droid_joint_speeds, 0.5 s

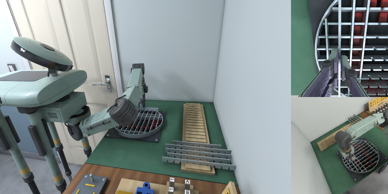R joints 22 116 -65 111 -56 102 -81, 507 260 951, 0 -1 -100, 0 -100 1, 4. Torso joints 518. Base. Camera 786 -651 1444, -24 88 -41, 97 23 -7

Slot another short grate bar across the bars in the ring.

[0.01, -0.05, -0.06, 0.08, -0.06, -0.06, 0.02, 1.00, 0.000, 0.000, 0.000, 0.000]
